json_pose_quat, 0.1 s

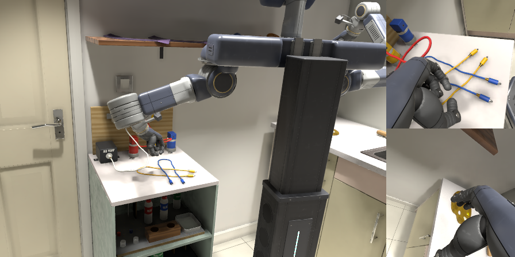R 373 -438 538, 0 0 -100, 100 0 0, 96, tips 15 -12 123, 21 106 124, 4 106 125, -13 107 122, -28 104 102. L 353 352 114, -27 -20 -94, -81 58 11, 6, tips 17 -32 106, 18 -62 108, 6 -43 74, -10 -40 66, -22 -39 59. Base. Camera -857 519 640, 92 -24 -31, -23 -97 6
{"right": {"position": [0.373, -0.438, 0.538], "rotation": [0.001, -0.707, -0.707, 0.000], "gripper": 0.096, "thumb": [0.015, -0.012, 0.123], "index": [0.021, 0.106, 0.124], "middle": [0.004, 0.106, 0.125], "ring": [-0.013, 0.107, 0.122], "little": [-0.028, 0.104, 0.102]}, "left": {"position": [0.353, 0.352, 0.114], "rotation": [0.171, 0.456, -0.873, 0.027], "gripper": 0.006, "thumb": [0.017, -0.032, 0.106], "index": [0.018, -0.062, 0.108], "middle": [0.006, -0.043, 0.074], "ring": [-0.010, -0.040, 0.066], "little": [-0.022, -0.039, 0.059]}, "base": [0.000, 0.000, 0.000]}

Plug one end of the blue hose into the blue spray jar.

{"left": {"position": [0.344, 0.335, 0.089], "rotation": [0.165, 0.334, -0.928, 0.011], "little": [-0.021, -0.039, 0.059]}}
